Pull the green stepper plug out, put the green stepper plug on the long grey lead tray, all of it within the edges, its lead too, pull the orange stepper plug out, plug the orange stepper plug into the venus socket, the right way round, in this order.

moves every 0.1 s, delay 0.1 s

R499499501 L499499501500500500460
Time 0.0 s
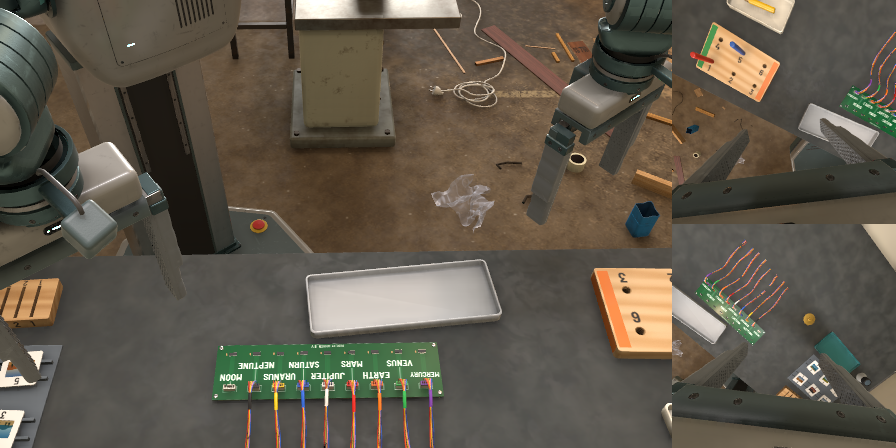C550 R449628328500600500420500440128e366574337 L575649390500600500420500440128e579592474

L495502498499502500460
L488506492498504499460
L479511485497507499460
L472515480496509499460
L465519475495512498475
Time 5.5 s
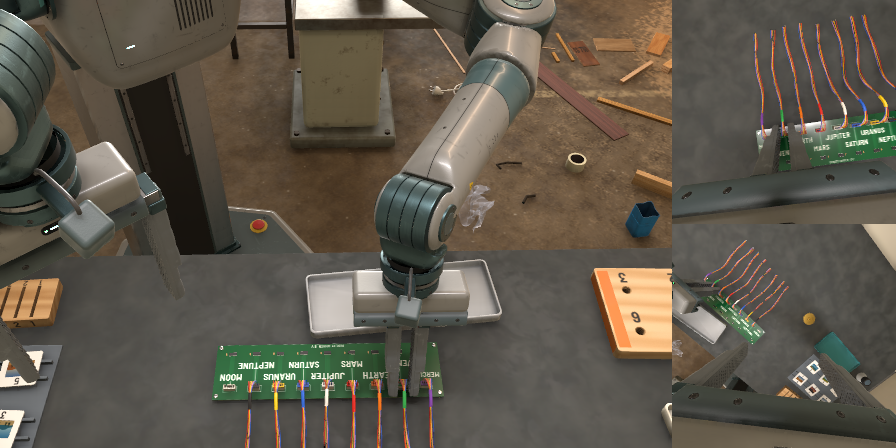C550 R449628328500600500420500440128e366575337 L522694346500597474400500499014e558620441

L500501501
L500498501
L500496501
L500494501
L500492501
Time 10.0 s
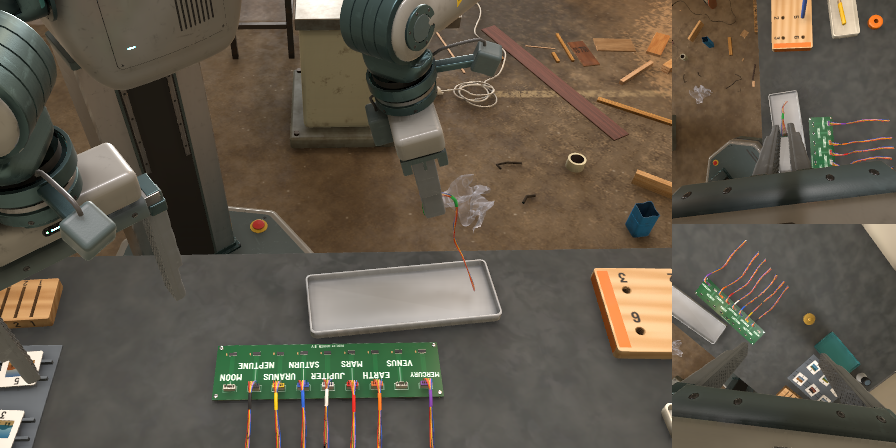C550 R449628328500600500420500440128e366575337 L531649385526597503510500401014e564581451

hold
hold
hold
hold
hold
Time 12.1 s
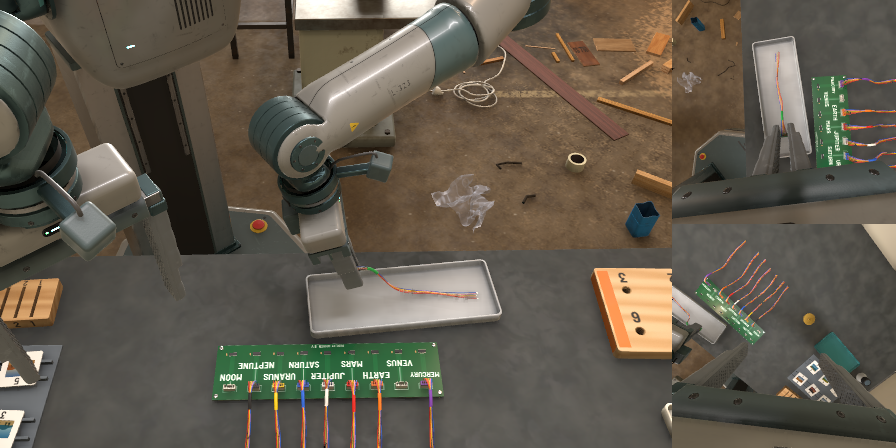C550 R449628328500600500420500440128e366575337 L506683381526596503510500401014e552601433

L492524500
L495516501
L498511502
L499505501
hold
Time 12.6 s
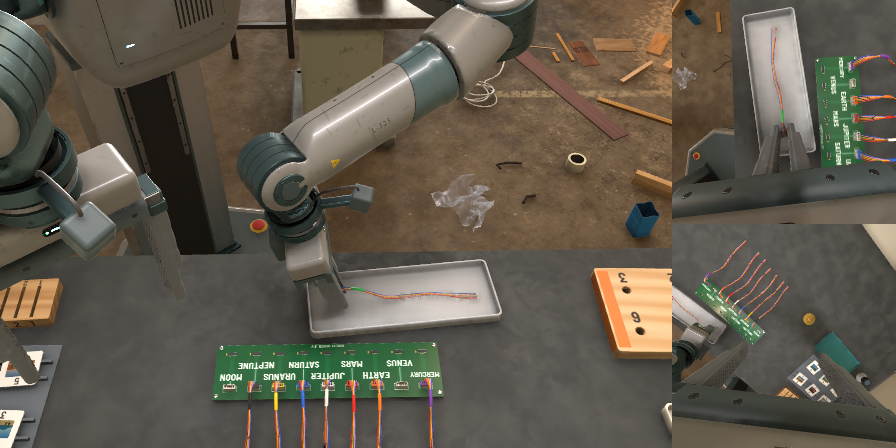C550 R449628328500600500420500440128e366575337 L502694381526597503510500401014e549609430

hold
hold
L500499501500500500510
L500499501500500500508
hold
hold
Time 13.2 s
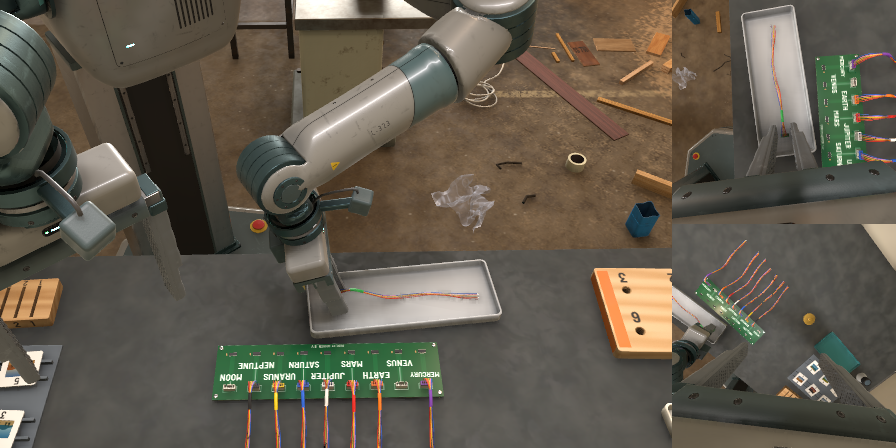C550 R449628328500600500420500440128e366575337 L502695381526597503510500401022e549609430

L500499502
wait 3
L500489501
L500478501
Re502501500 L501469500500502500500e502479501
L502468499500505500500
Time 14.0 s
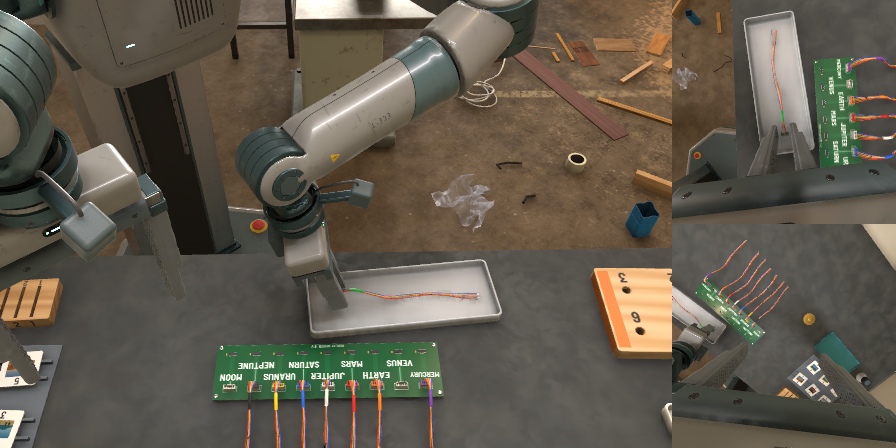C550 R449628328500600500420500440128e366575337 L502690381526597503510500401022e549607430

L504476494500511500500
L505485490500516500500
L506493487500520500500
L507496486500522500500
L507497486500523500500
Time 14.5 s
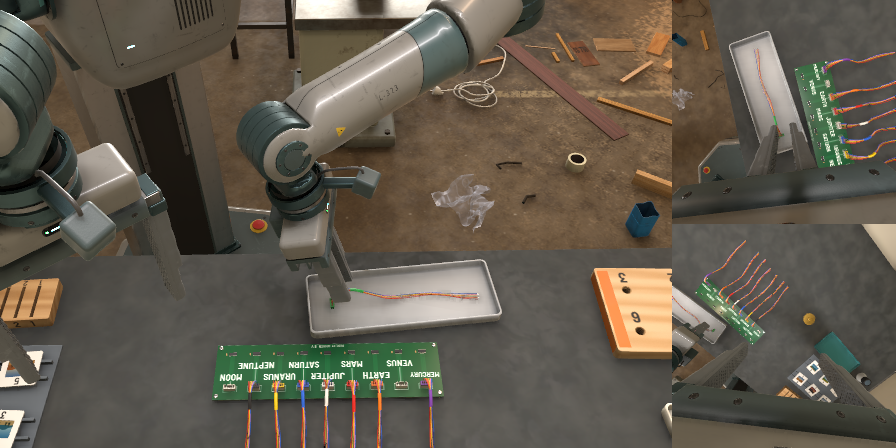C550 R449628328500600500420500440128e366575337 L504682377526597497489500401022e550600431

L507498486500523500500
L507497486499522500500
L506497487499522500500e505498505
L506497487499522500500e505497505
L506498486500523500500e504498504
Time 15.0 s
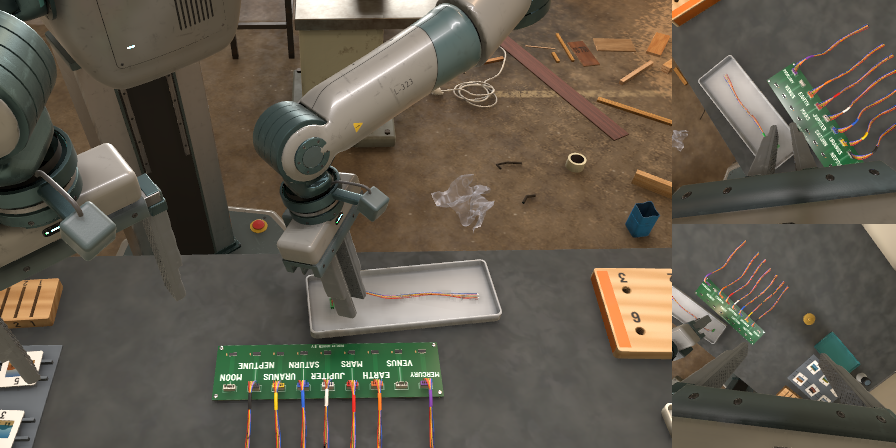C550 R449628328500600500420500440128e366575337 L506682370523597488455500411022e553599433

L506498486500523500500e504500504
L506498486500523500500e505501505
L506497487499522500500e505501505
L506496487499522500500e505501505
L506497487500523500500e505502505
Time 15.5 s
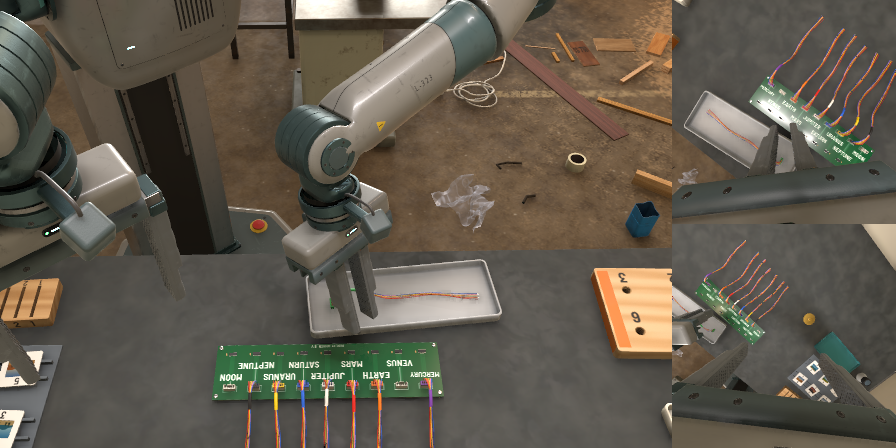C550 R449628328500600500420500440128e366575337 L509681364518597482429500430022e555598436

L506497487500523500500e504502504
L506497487500523500500e504502504
L505497487499522500500e503502503
L505497487499522500500
L506497488499522500500
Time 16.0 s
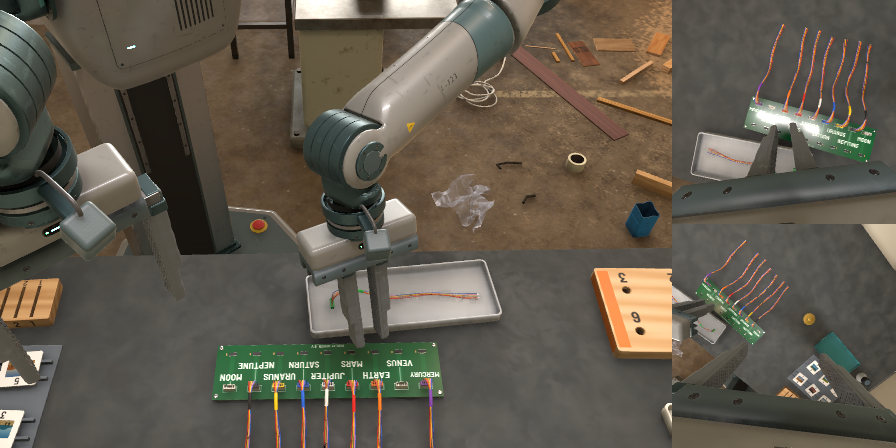C550 R449628328500600500420500440128e366575337 L511680357510597476408500462022e557598438

L506497487500523500500
L505499488500522500500
L504506488500518500500
L503514489500514500500
L502522490
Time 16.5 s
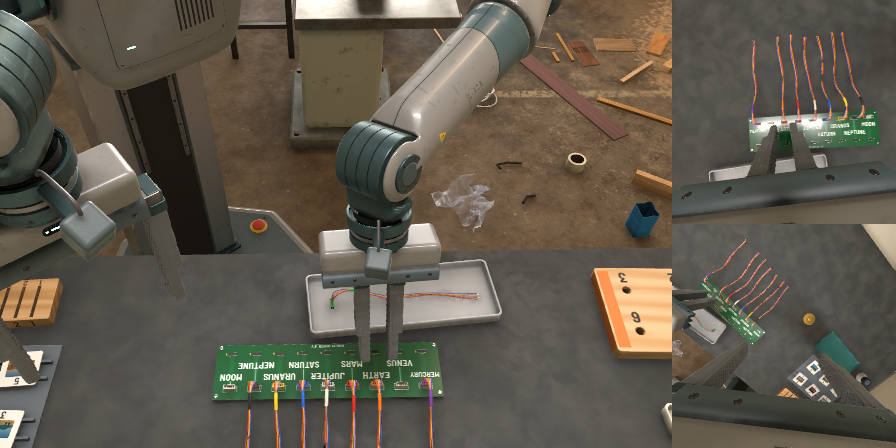C550 R449628328500600500420500440128e366575337 L514681351502597475400500493022e558600439

L501525492499504500500
L501523495e494515493
L501517497
L501509499
L500504500
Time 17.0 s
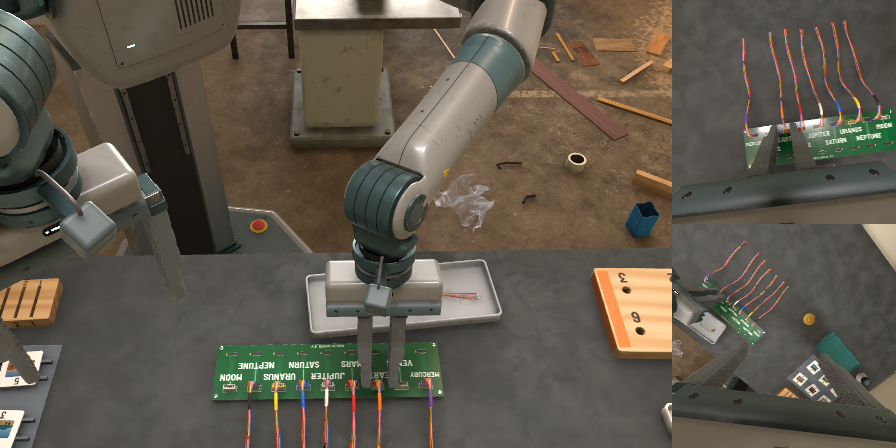C550 R449628328500600500420500440128e366574337 L514691347500597474400500499022e556607437

hold
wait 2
L499501501
L499504500
L500505499
L500504499
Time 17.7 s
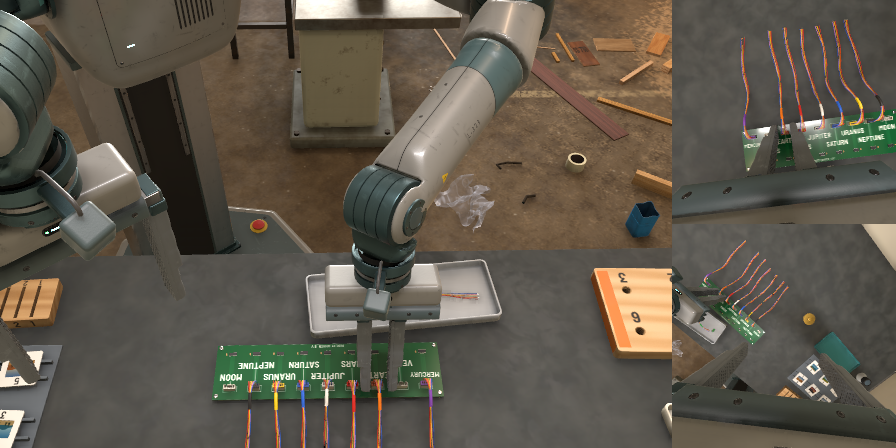C550 R449628328500600500420500440128e366574337 L514692347500597474400500499022e556608436

L500502500
L500502501
hold
hold
hold
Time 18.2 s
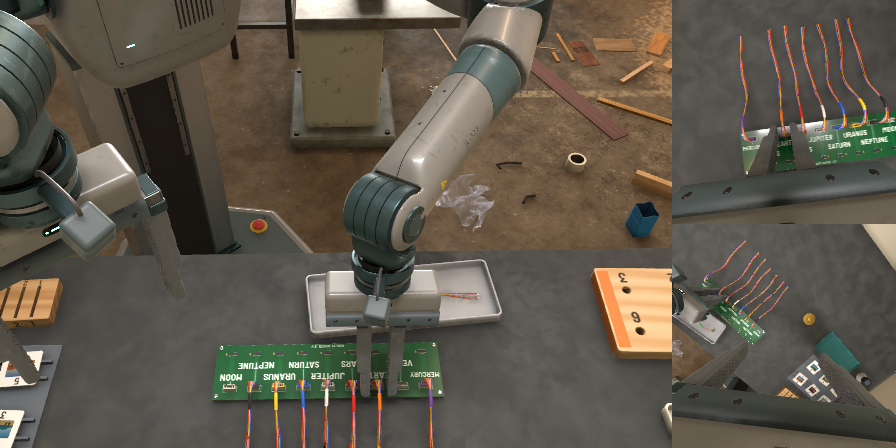C550 R449628328500600500420500440128e366574337 L514694346500597474400500499022e555609436

L500499501500500500490
hold
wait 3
L500500501
L500502501
L500504501
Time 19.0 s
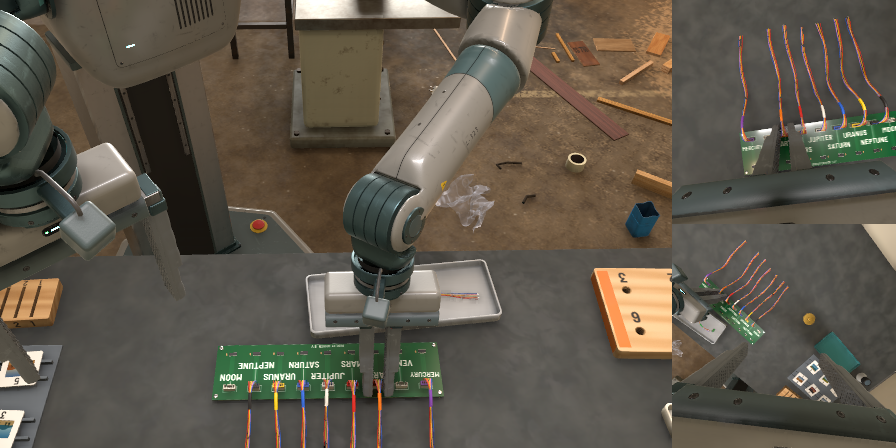C550 R449628328500600500420500440128e366574337 L514694346500597474400500499014e555609436

L501506501
hold
hold
L500503501500500500493
L500500501500500500493
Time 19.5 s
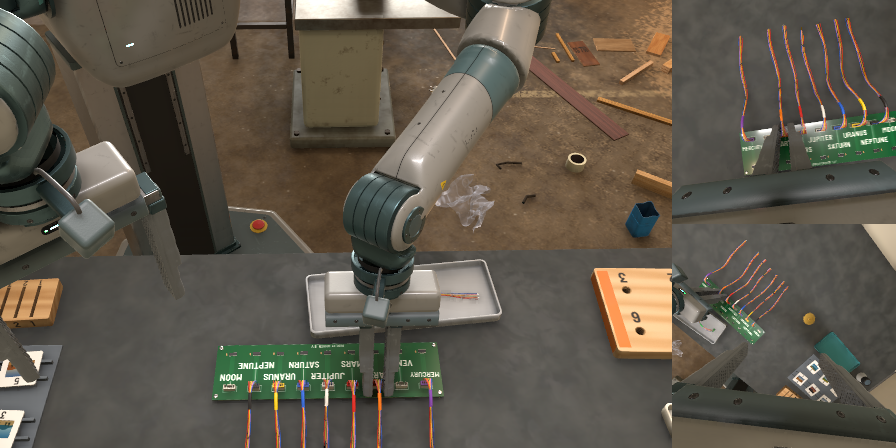C550 R449628328500600500420500440128e366574337 L514694346500597474400500499014e555610436

L500498501500500500493
L500496501
L500494501
L500492501
L500489501
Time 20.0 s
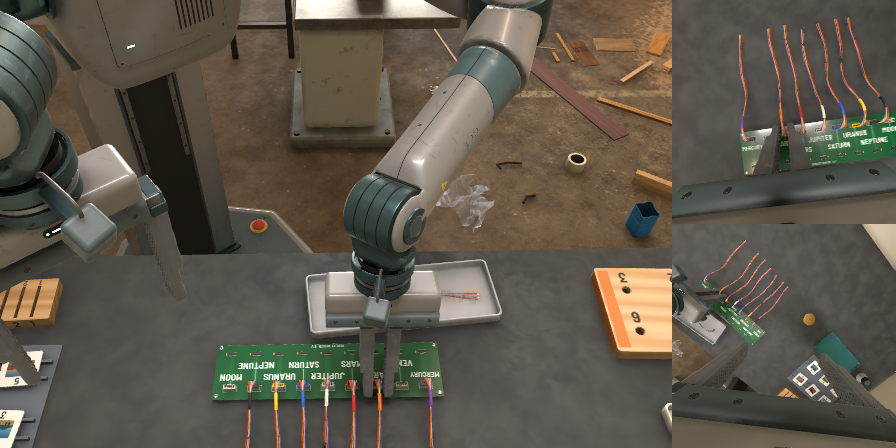C550 R449628328500600500420500440128e366574337 L514694346500597475400500499014e555610436

L501487501
L506489501
L511495502
L517498502
L519499502
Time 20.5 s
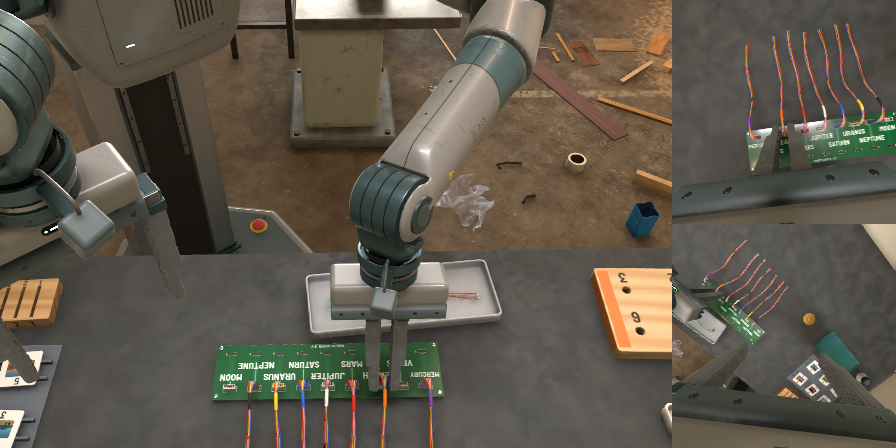C550 R449628328500600500420500440128e366574337 L516690346500597474400500499014e556608437

L516501502
L510503502
L505504502
L503504501
hold
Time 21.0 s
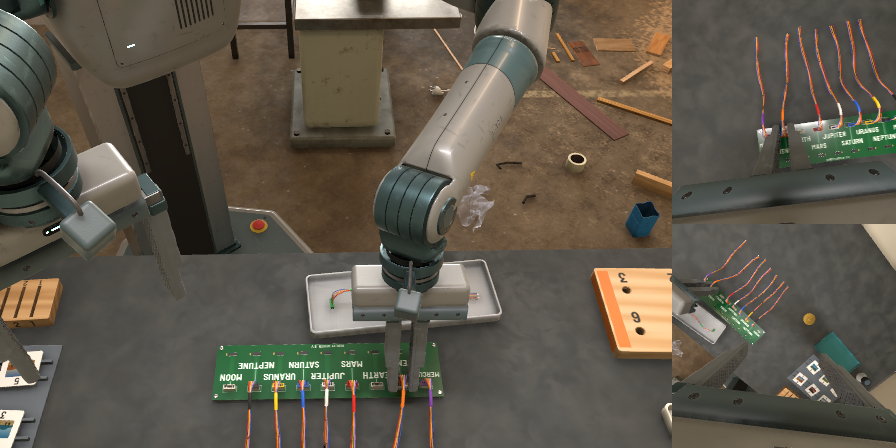C550 R449628328500600500420500440128e366574337 L522691346500597474400500499014e558609439

hold
L500499502
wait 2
L500500501
hold
L499502502
L499502502e497500496
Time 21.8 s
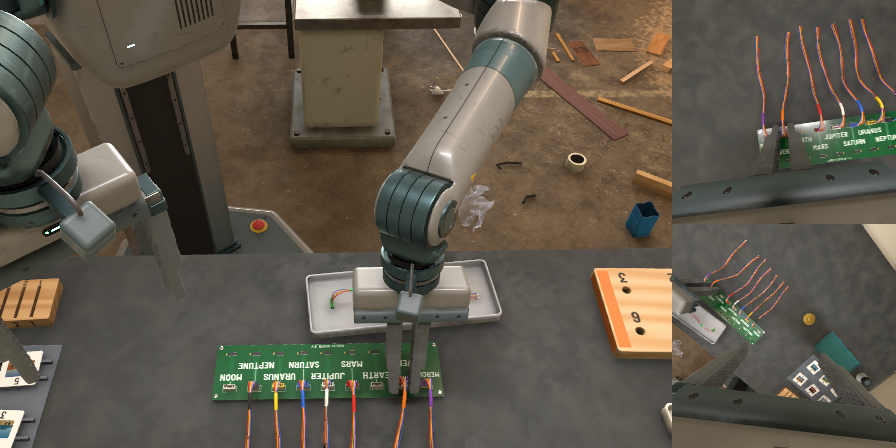C550 R449628328500600500420500440128e366574337 L522692346500597474400500499014e558609439

L500503502
L501504502
L500504501
L500504501
L500505501
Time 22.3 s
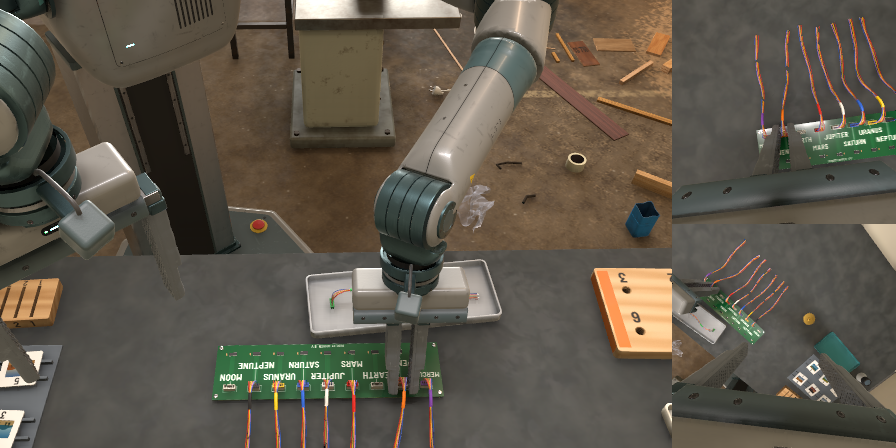C550 R449628328500600500420500440128e366574337 L522693346500597474400500499014e558609439

L499506501
L500506502
L500507502
L500509502
L500511502
L500513502
L500512502
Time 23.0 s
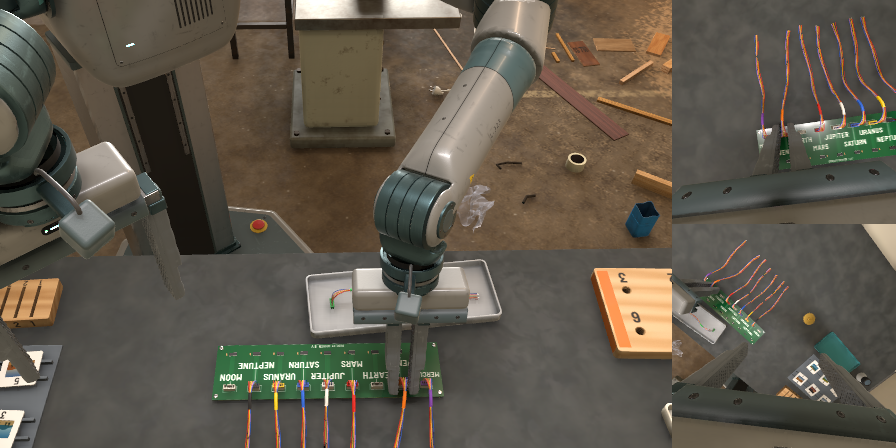C550 R449628328500600500420500440128e366574337 L522693346500596474400500499014e558609439

L500507502
L500503502
L500501501
L500498501
hold
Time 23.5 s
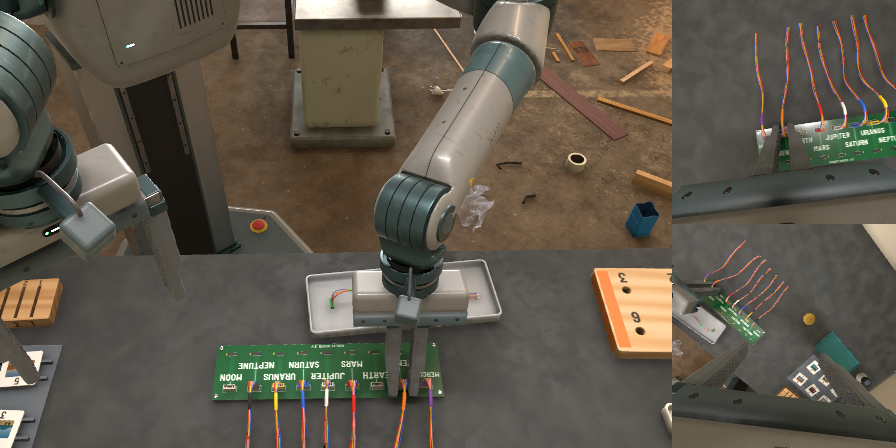C550 R449628328500600500420500440128e366574337 L522694346500597474400500499014e558610439

hold
L500498501500500500510
L500498501500500500504
L500497501
L500495500
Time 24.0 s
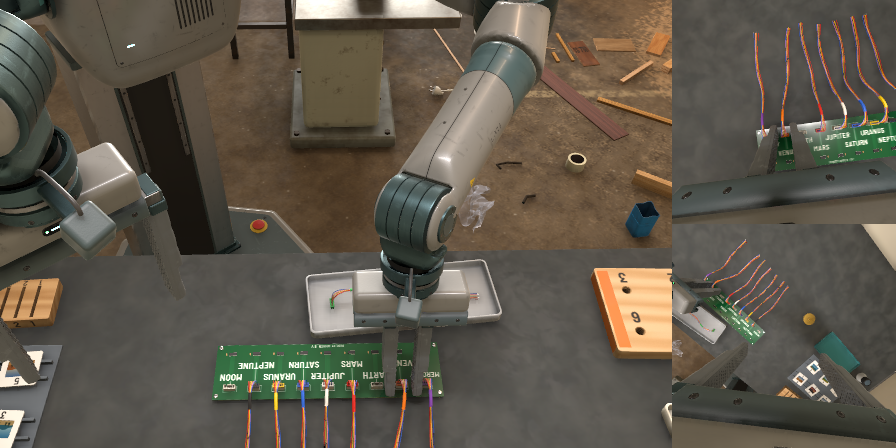C550 R449628328500600500420500440128e366574337 L522694346500597475400500499018e558610439

L500493500
L500494500
hold
hold
hold
L500499501500500500493
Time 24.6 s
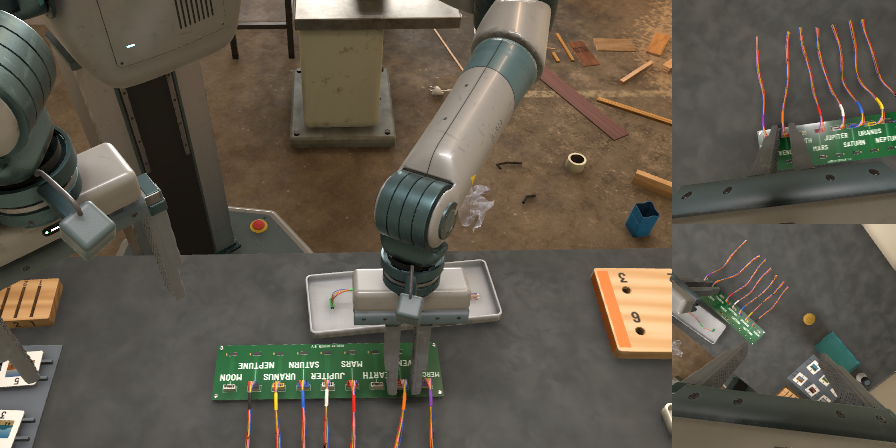C550 R449628328500600500420500440128e366574337 L522692346500597474400500499018e558609439

hold
hold
hold
L500500502
L500502502
L500505502
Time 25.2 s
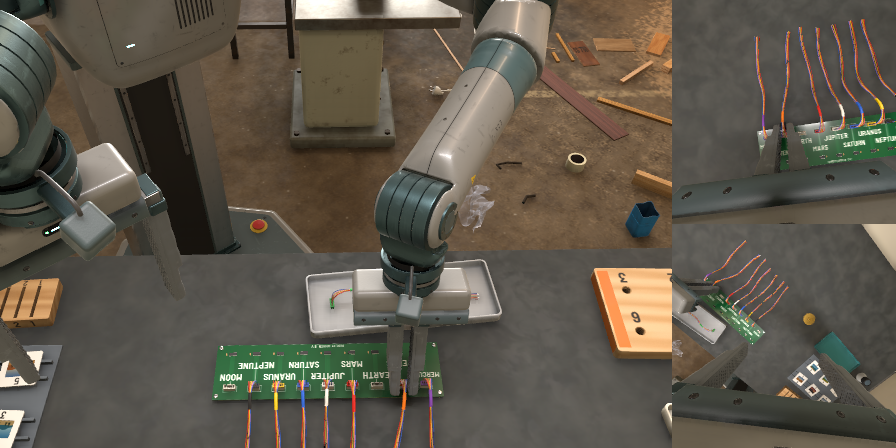C550 R449628328500600500420500440128e366574337 L522692346500597475400500499011e558609438

L500506501
L500507501
L501508501
L501507501
L501502501
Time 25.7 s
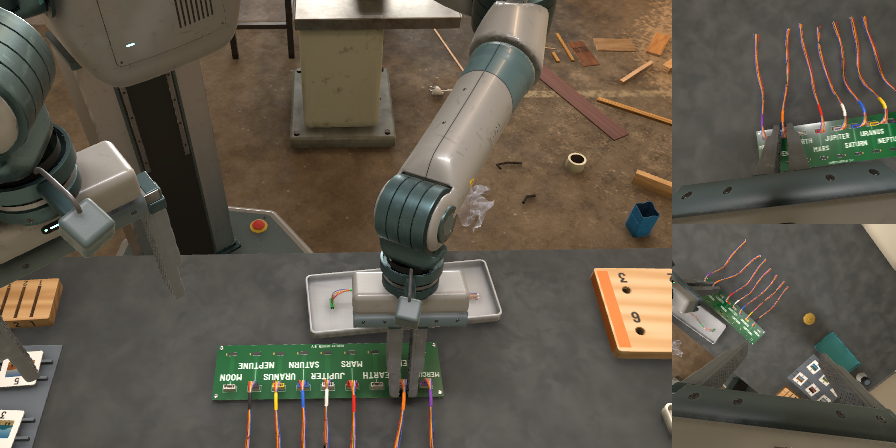C550 R449627328500600500420500440128e366574337 L522694346500597474400500499011e558610438

L501500501
hold
hold
hold
L500492502499500500513
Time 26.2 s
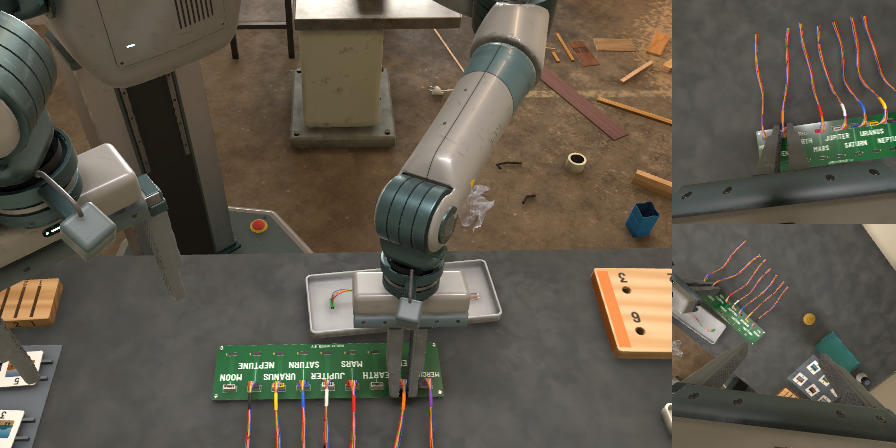C550 R449628328500600500420500440128e366574337 L522694346500597475400500499011e558610438

L500484504e502490501
L500473507e504482503
L500466509
L500460510
L500461510
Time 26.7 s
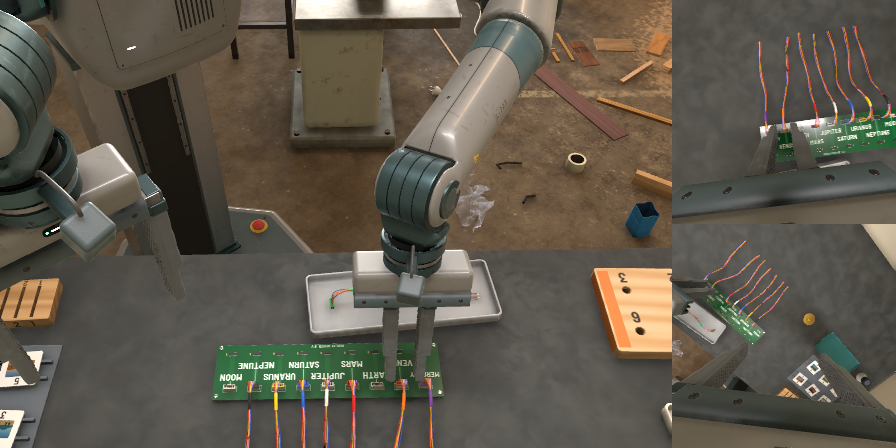C550 R449628328500600500420500440128e366575337 L522684348500597474400500499024e559605440

L500466509
L500473507
L500484505
L500492503
hold
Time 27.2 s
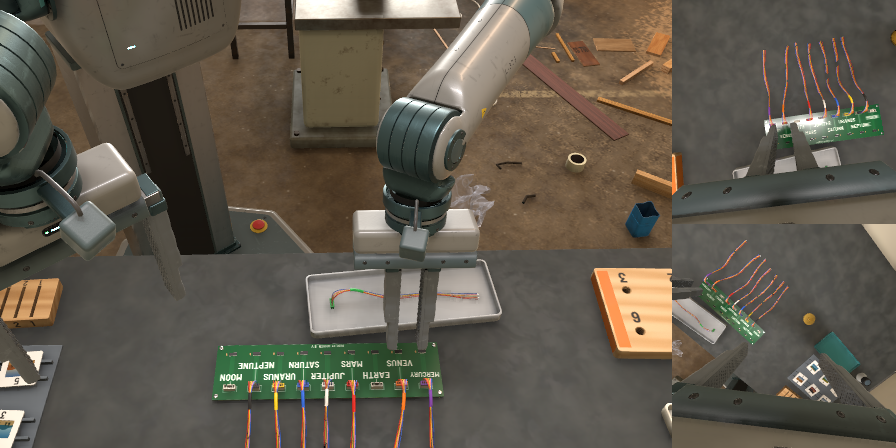C550 R449628328500600500420500440128e366575337 L522672351500597474400500499024e561597443

hold
hold
hold
hold
hold
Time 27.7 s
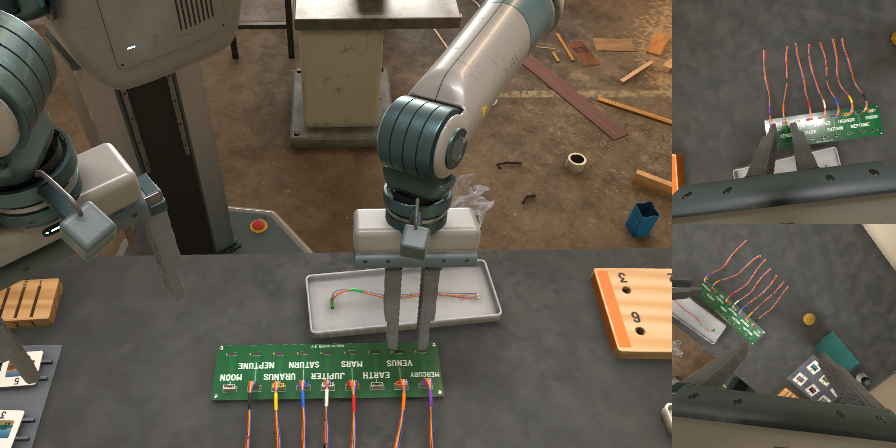C550 R449628328500600500420500440128e366575337 L522672351500597474400500499024e561597443

hold
hold
hold
hold
hold
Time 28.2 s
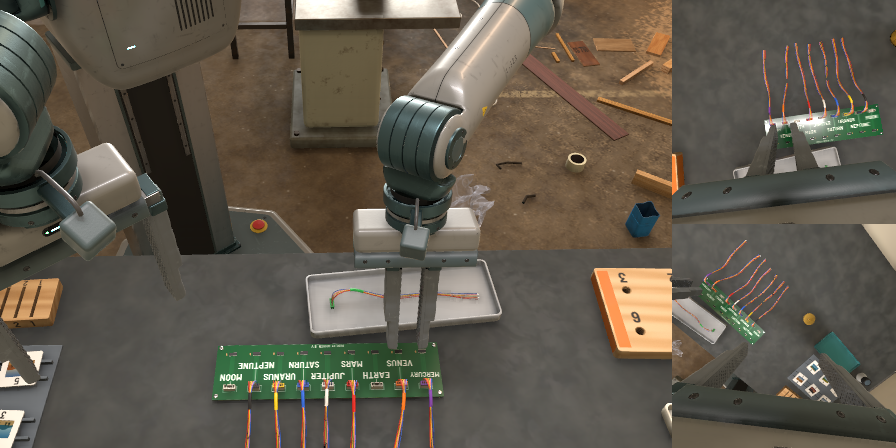C550 R449628328500600500420500440128e366575337 L522672351500597474400500499024e561597443

done
